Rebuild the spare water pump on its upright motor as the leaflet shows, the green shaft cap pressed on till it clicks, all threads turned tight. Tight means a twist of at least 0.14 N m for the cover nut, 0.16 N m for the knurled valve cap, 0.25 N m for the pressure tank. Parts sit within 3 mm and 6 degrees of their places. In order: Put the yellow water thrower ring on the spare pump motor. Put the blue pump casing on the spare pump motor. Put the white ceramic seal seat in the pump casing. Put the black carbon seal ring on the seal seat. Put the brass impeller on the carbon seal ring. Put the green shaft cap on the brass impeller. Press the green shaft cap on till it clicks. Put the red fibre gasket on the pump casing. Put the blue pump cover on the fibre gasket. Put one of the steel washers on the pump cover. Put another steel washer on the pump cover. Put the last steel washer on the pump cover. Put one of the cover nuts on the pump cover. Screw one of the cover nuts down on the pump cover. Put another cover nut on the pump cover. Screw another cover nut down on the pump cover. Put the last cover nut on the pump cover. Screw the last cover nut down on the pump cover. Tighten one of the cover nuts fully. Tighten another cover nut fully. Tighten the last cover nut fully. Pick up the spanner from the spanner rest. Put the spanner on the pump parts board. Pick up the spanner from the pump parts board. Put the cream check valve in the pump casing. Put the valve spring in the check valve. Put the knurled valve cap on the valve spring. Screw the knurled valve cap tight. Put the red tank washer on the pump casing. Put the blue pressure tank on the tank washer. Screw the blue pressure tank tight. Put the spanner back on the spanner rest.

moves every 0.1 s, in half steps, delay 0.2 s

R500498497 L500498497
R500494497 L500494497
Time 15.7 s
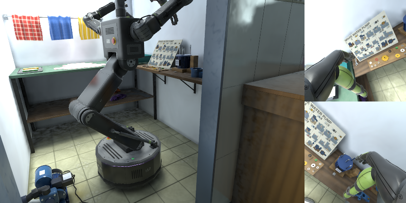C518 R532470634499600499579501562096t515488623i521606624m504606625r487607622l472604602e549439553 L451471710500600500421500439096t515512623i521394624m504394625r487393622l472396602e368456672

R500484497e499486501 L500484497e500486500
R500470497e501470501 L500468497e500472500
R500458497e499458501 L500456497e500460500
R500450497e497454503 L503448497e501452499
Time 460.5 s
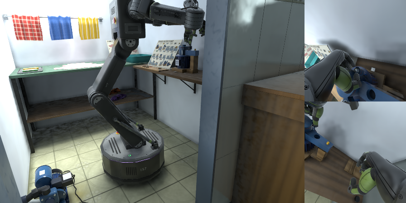C518 R579498582500600500587500550023t517521606i517573607m506544574r490540566l479539560e550475498 L580514653500600500475500403009t518471606i518436608m506456574r490460566l479461560e511460675

L497498500i500505500
Lt500499500i500505500
Lt500504500i500505500
Lt500496497i501506496m500500499r500500499l500500499
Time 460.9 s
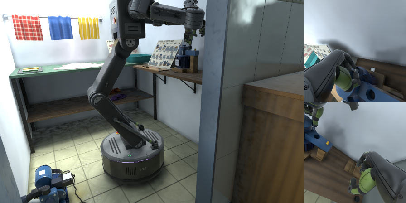C518 R579498582500600500587500550023t517521606i517573607m506544574r490540566l479539560e550475498 L580515653500600500475500403002t518466606i518442609m506456574r490460566l479461560e511460675

Lt501489494i502512492m500500497r500500497l500500497
L497498500500504500500t502482490i504516488m500500497
L497500500500524500500m500500497r500500497
L497500500500546500500t502482490i504519488m500500497r500500497l501499498e481492533
L499500501500556500500m500500497l501499498
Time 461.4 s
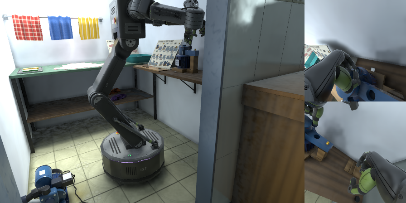C518 R580498582500600500587500550023t517521606i517573607m506544574r490540566l479539560e550475498 L580515653500600500472500404002t518466606i518442608m506456571r490460563l479461557e510460676

L499502501500560500500i504519487m500500497r500500497l501499498
L500504500500560500500m500500497r500500497l500500498e469496541
L499504499500560500500
L499504499500560500500m500500497r499499497l500500498
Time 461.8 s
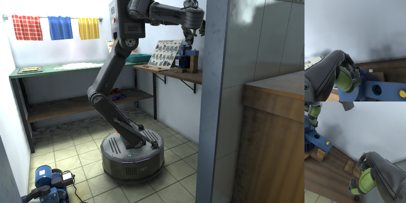C518 R579498582500600500587500550023t517521606i517573607m506544574r490540566l479539560e550475498 L580514654500600500433500426002t521466606i518442609m506456567r491460559l479460554e504458685

L497506500499560501500
L496506501499560501500e468498534
L494504503500556500500t497482489i504520486m500499498r500499499l500499499
L493504504500534500500
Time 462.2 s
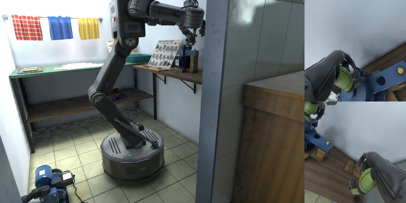C518 R579498582500600500587500550023t517521606i517573607m506544574r490540566l479539560e550475498 L580514653500600500410500457002t522466606i518442609m506456564r490459557l479460552e497457693

hold
L494504505500502500500i504520485r500498499l500499499
hold
Lt498487493i503516490r500499500
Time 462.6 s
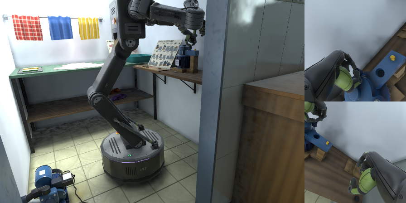C518 R580498582500600500587500550023t517521606i517573607m506544574r490540566l479539560e551476498 L580514653500600500403500476001t522465606i519442609m506455563r490458556l478459552e495457695

L494504505t499496498i501506497r500501500l500501500
Lt500501500i500499500l500501501
Lt500504501i500497500r500501500
Lt500506501i500495500
Lt498508501i499492500m500501505r500502503l501502502
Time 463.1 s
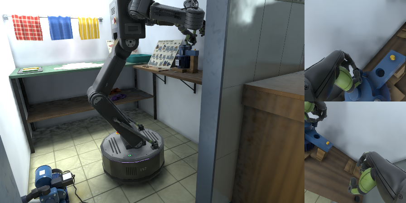C518 R580498582500600500587500550023t517521606i517573607m506544574r490540566l479539560e551476499 L580515653500600500403500477003t522466606i519441609m506455563r490458556l478459551e495457695

Lt497503500i499492499m500502507r500501506l501502503
Lt496501500i499496499m500501509r500501505l501502506
Li499500500m500500506r500501506
Lt497500500i500502500m500499504r500500505l501500504
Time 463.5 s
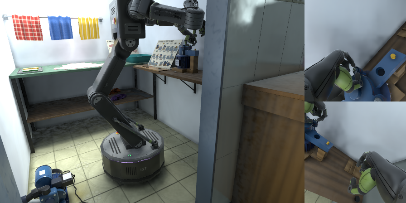C518 R579498582500600500587500550023t517521606i517573607m506544574r490540566l479539560e551476499 L580515653500600500403500476011t520471606i518433608m506457569r491460561l478461555e494457695

Lt497501500m500500502
Lm500500502l500500502
Ll500500501
hold
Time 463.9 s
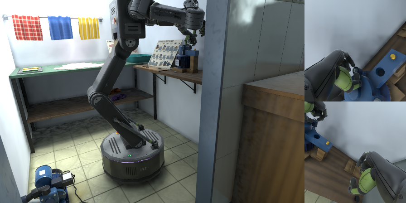C518 R580498582500600500587500550023t517521606i517573607m506544574r490540566l479539560e551476499 L580515653500600500403500476010t518470606i518434608m506457574r491460566l479461560e495457695

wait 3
L497492503500458500500
L496488504500416500500
L496490498499400499500e557496441
L497496497500398500500
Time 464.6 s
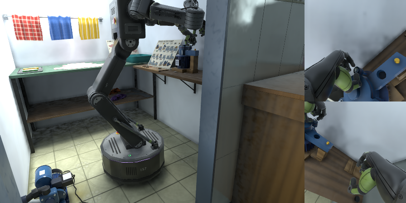C518 R579498582500600500587500550023t517521606i517573607m506544574r490540566l479539560e551476499 L580514654500600500414500449011t517471606i518434608m506457574r491460566l479461560e499457691

L497496497501396499500t501500500
L496496496501402499500
L495498497501438501500
hold
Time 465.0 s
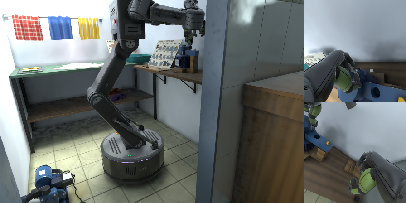C518 R580498582500600500587500550023t517521606i517573607m506544574r490540566l479539560e551476499 L580514654501600500471500404011t517471606i518434608m506457574r491460566l479461560e510459676

hold
hold
L497498500
L499500499t500495500i500505500
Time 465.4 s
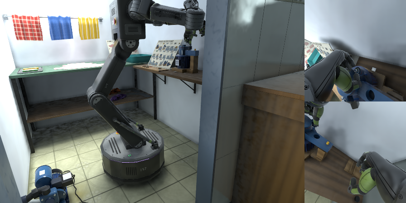C518 R579498582500600500587500550023t517521606i517573607m506544574r490540566l479539560e551476499 L579514654500600500481500402011t518471606i518434608m506457574r491460566l479461560e512460673

hold
hold
Li501505500
Li501505500
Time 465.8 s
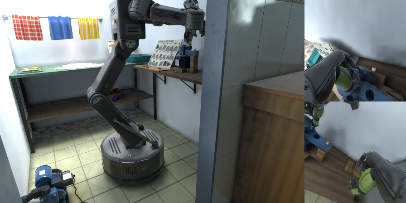C518 R580498582500600500587500550023t517521606i517573607m506544574r490540566l479539560e551476499 L579514653500600500481500402004t518467606i518439608m506457574r491460566l479461560e512460673

Lt500499500i501505500
Lt500498500i499500500
Li500499499
Lt500497498i501505497m500500499r499500499l500500499
Lt500498498m500500498r499500498l500500498
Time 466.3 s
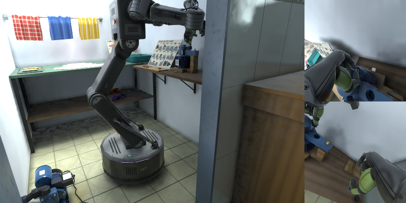C518 R579498582500600500587500550023t517521606i517573607m506544574r490540566l479539560e551476499 L579514653500600500481500402001t518466606i518442608m506457574r491460566l479461560e512460673

L499498501499502499500m500500497
L499500501499522499500r500500498l500499498
L497500500500542500500t501496498i501506497m500500498r500499498
L497500500500552500500t501495498m500500498r500499498l501499498
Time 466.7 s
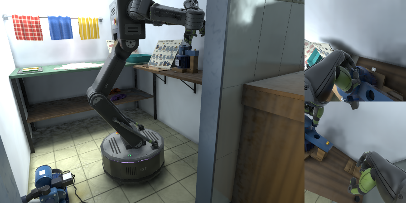C518 R579498582500600500587500550023t517521606i517573607m506544574r490540566l479539560e551476499 L580514653500600500479500402001t518466606i519442608m506457572r490460564l478461558e511460675

L497500500500554500500t500494497i501507497
L497500500500554500500i501508497m500500498r500500498e472490541
L499500499500550500500t499493496i501509496l500500499
L499500499500532500500
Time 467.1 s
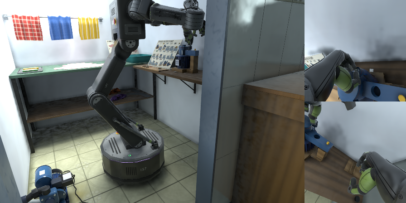C518 R579498582500600500587500550023t517521606i517573607m506544574r490540566l479539560e551477499 L579514654500600500444500417002t519466606i518442608m506457570r490459562l479460556e505458684

Lt500491496i502510495m500500499
Li502511494r500499499l500500499
Lt500490495i502512494m500499499
Lt500492496i502509495m500500499
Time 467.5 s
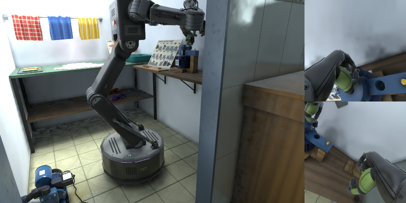C518 R579498582500600500587500550023t517521606i517573607m506544574r490540566l479539560e551477499 L579514654500600500429500429002t518466606i518442608m507457568r490459561l478460555e503458687

Lt500497499i501503499m500501500r500501500
Lt500501500i500499500m500501501r500501501l500500501
Lt500504501i499497500m500500501
Lt500506502i499495500
Lt500505500i499493499m500500503r500500502l500500502
Lt500502499m500500504l501501503
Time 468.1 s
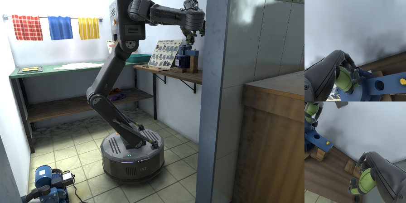C518 R580498582500600500587500550023t517521606i517573607m506544574r490540566l479539560e551477499 L580514653500600500429500429006t518469607i518439608m507457568r490459561l478460555e503458686

Li500498499m500500504r500501503
Lm500500503r500500502l501501502
Li500501500r500500502
Lr500500502l500500501
Ll500500501
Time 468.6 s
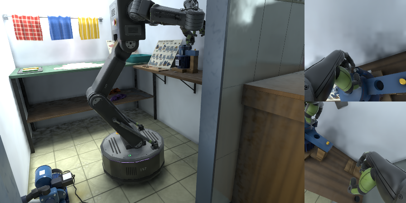C518 R579498582500600500587500550023t517521606i517573607m506544574r490540566l479539560e551477499 L580514653500600500429500429010t518471606i517435607m507457574r490460565l479461559e503458686

hold
L496500501500496500500
L496504501500470500500
L497508500500440500500
L499506499500428500500
L499500499500430500500
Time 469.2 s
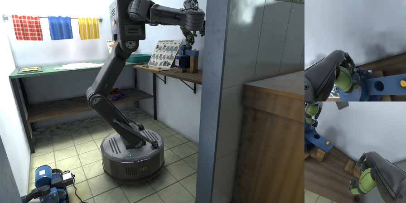C518 R579498582500600500587500550023t517521606i517573607m506544574r490540566l479539560e551477499 L579515654500600500441500419010t518471606i517435607m507457574r490460566l478461559e506459682

L496498498501456499500e523502460
L496496498501484499500
hold
hold
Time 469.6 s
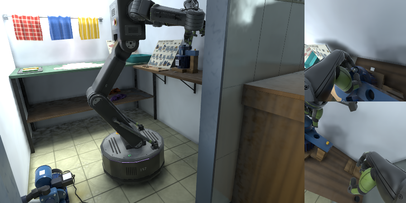C518 R580498582500600500587500550023t517521606i517573607m506544574r490540566l479539560e551476499 L580516653500600500477500403010t518471606i517435607m507457574r490460566l479461559e511460674

L497500503
L500500503t500495500i501505500
hold
Lt500497500
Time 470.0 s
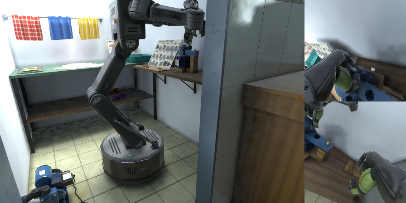C518 R579498582500600500587500550023t517521606i517573607m506544574r490540566l479539560e551476499 L579516653500600500478500403010t518471606i517435608m507457574r490460566l479461559e511461674

Lt500497498i500503498
Lt501489495i502510494m500500498r500500498l500500498
Lt502482491i503517490m500500497r500500497l501500497
L497500500500504500500t502480490i503518490m500500497
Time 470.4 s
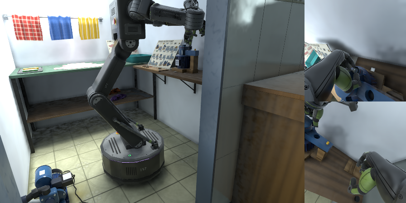C518 R579498582500600500587500550023t517521606i517573607m506544574r490540566l479539560e551476499 L580516653500600500478500403007t517470606i518437607m507457574r490460566l478461559e511461674

L499500501500520500500t502484492i502513493m500500497r500500497l501499497
L499500501500540500500i500513493m500500497r500500497
L497500500500550500500m500500497l501500498
L496502501499550501500i503514492m500500497r500500497l500500498
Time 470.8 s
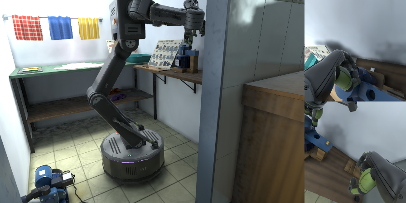C518 R580498582500600500587500550023t517521606i517573607m506544574r490540566l479539560e551476499 L580516653500600501464501407000t518463605i519442606m507457569r490460562l479460555e509460677

L499502501499552501500m500500497l500500498
L499502501500550500500e474490537
Re501500501 L496502501500532500500t499487492i502514492m500500497r500499498l500499498
Li503513492
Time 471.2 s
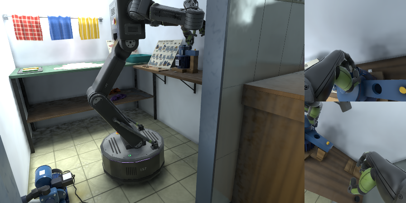C518 R579498582500600500587500550023t517521606i517573607m506544574r490540566l479539560e551477499 L580515654501600500433501426000t520464605i519442606m507457566r490460559l479460553e504459685

Lt498488493m500499498r500499498
Ll500499499
Lt499491495i502510495
Lt500497499i501504499
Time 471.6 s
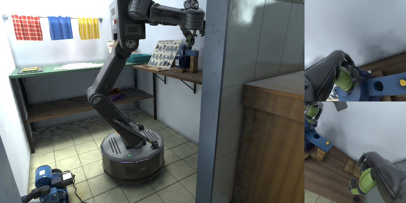C518 R580498582500600500587500550023t517521606i517573607m506544574r490540566l479539560e551476499 L580515653500600501430501429000t520464605i518441606m507456563r490459557l478458551e503457686

Lt500501500i500499500m500501501r500500501l500501501
Lt500504501i499497500
Lt500506501i499496500
Lt500506502
Lt500506501
Li500499501m500500502r500500502l501500501
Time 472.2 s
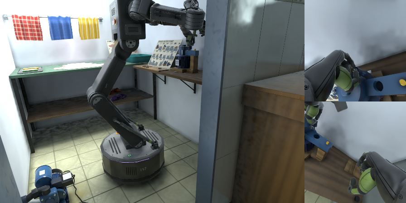C518 R580498582500600500587500550023t517521606i517573607m506544574r490540566l479539560e551476499 L580516653500600501430500429005t520467605i518438606m507457564r491459558l478460552e503457686

Li500499501m500500503l501501502
L499500501t499501500m500500503r500501503
Lt498501501i499498502m500500503l500501502
Lr500500502l500500502
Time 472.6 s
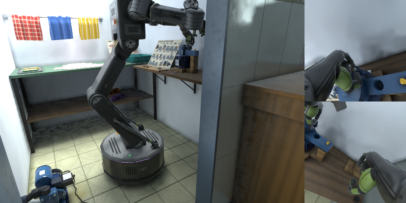C518 R579498582500600500587500550023t517521606i517573607m506544574r490540566l479539560e551476499 L579516654500600500430500429008t520470605i518437606m507457567r491459560l479460554e503458686

Lm500500502
Lt498501500i500499500m500500503r499500502l501500502
L496490501m500500504r499500503l501500503
L496484501t498502501m500500504
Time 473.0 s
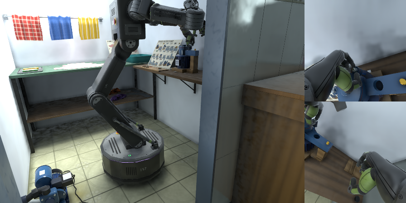C518 R580498582500600500587500550023t517521606i517573607m506544574r490540566l479539560e551476499 L580516653500600500430500429010t519471606i517435608m507457570r491460562l478461556e503458686

L497486503r500500502l500500502
L499492501
Lr500500501l500500501
Lm500499501
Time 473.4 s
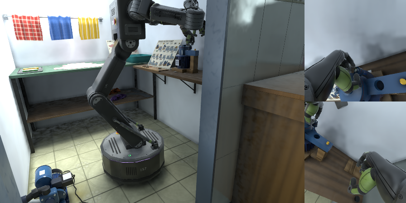C518 R579498582500600500587500550023t517521606i517573607m506544574r490540566l479539560e551476499 L579514654500600500430500429012t517472607i518434608m507457573r490460565l479461559e503457686

L497494500
L497480500
L497462500
L497456500
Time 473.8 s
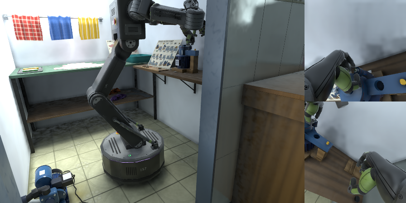C518 R580498582500600500587500550023t517521606i517573607m506544574r490540566l479539560e551476499 L580513653500600500430500429012t517472607i518434608m507456574r490460566l479461559e503456686

L496460501
L497476503
L499490501
hold
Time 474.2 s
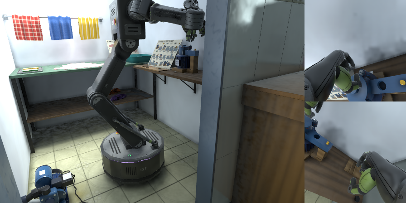C518 R579498582500600500587500550023t517521606i517573607m506544574r490540566l479539560e551476499 L580505654500600500430500429012t517472607i518434608m507456574r490460566l479461559e503453687

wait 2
Lt501502504i499496506
Lt500513513i497484515
Lt501524517i497469516
Lt500533513i499466509
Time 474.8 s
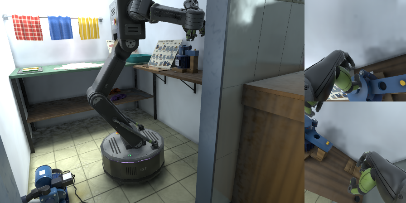C518 R579498582500600500587500550023t517521606i517573607m506544574r490540566l479539560e551476499 L580505654500600500430500429024t518479615i515424619m507456574r490460566l479461559e503453687

Lt499527504
Lt497515499
Lt497507498
Lt498503499
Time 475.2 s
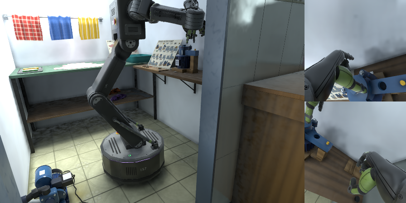C518 R579498582500600500587500550023t517521606i517573607m506544574r490540566l479539560e551476499 L580505654500600500430500429069t517509624i515395624m507456574r490460566l479461559e503453687

L497496500500498500500t500491501i500505502
L497494500500486500500t500484501i500511501
L499492499500474500500t500485501i500511501
L499492499500466500500t500489500i500512500
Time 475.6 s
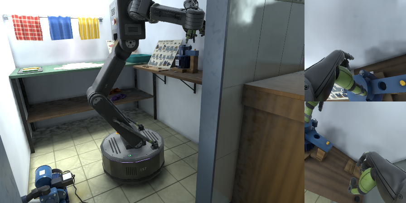C518 R579498582500600500587500550023t517521606i517573607m506544574r490540566l479539560e551476499 L580505653500600500432500426060t515503625i515400625m507456574r490460566l479461559e503453686

L499494499500464500500t500488500i500512500
L500496500500468500500t500486500i500513500
L500500500500472500500t500488500i500512500
L497510500500482500500t500490500i500512500
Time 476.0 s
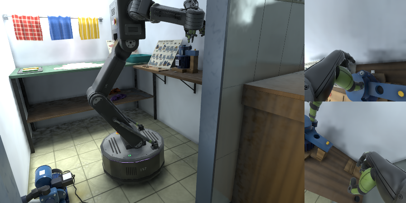C518 R580498582500600500587500550023t517521606i517573607m506544574r490540566l479539560e551476499 L580504653500600500453500412036t515487625i515416625m507456574r490460566l479461559e508453680

L496518501t500492500i500512500
L497514503t500492500i500511500
Lt500498499i500504499
Lt501488497i501513497m500500497r500500498l500500498
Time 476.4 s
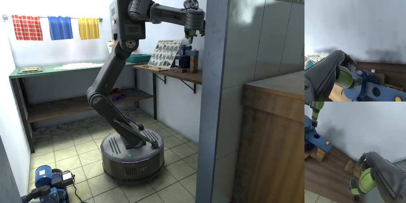C518 R580498582500600500587500550023t517521606i517573607m506544574r490540566l479539560e551476499 L580507653500600500460500408016t515475625i515432625m507456574r490460566l479461559e509455678

Lt500497499i500504499m499500500r500500501l501500500
Lt501488497i502513497m500500498r500500498l500500499
Lt499503502i499495502m500500502r500500501l500500501
L496498501500486500500t500496499i500504499m500501500r500500499l500500499
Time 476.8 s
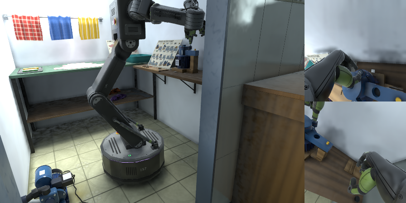C518 R579498582500600500587500550023t517521606i517573607m506544574r490540566l479539560e551476499 L580507653500600500460500408006t516469623i516439624m506456573r490460565l479461559e509455678

L496498501500470500500t499506502i498492502m500500501r500500501l500500501
L497500500500454500500r500500501e522500459
L497502500500442500500m500500501e526490448
L497502500501436499500e527486441
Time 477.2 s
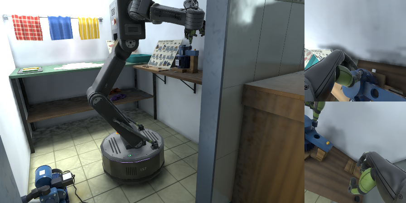C518 R579498582500600500587500550023t517521606i517573607m506544574r490540566l479539560e551476499 L580507653500600500479500402009t515470624i515436625m507456574r490460565l478461559e512455673

Re499498499 L497500503501438499500i500499500e525490438
L497500503500450500500
L496504501500464500500
L496496501500480500500
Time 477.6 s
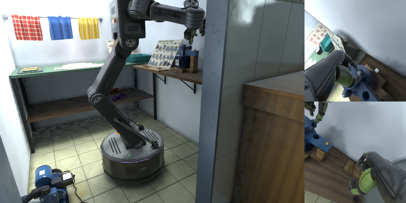C518 R580499582500600500587500550023t517521606i517573607m506544574r490540566l479539560e551476499 L580508653500600500522500402012t515472624i515434625m507457575r490460566l478461560e517454662

hold
hold
hold
L497508500
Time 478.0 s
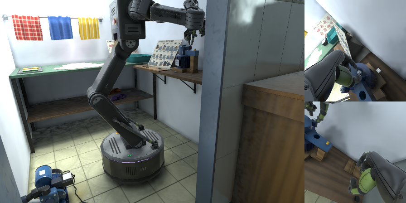C518 R579498582500600500587500550023t517521606i517573607m506544574r490540566l479539560e551476499 L580508653500600500531500405012t515472624i515434625m507457575r490460566l478461560e518454659

L497518500499500499500t500495500i500504500
L497514500
Lt500495500i500504500
Lt500495500i500504500
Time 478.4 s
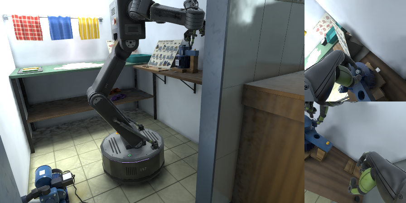C518 R580498582500600500587500550023t517521606i517573607m506544574r490540566l479539560e551476499 L580511653500600500531500405007t515469624i515437625m507457575r490460566l478461560e518456659

Lt500496500i500504500
Lt501500500i500504500
Lt501493498i501507498m500500499
Lt502480492i503519492m500500497r500500498l501500498
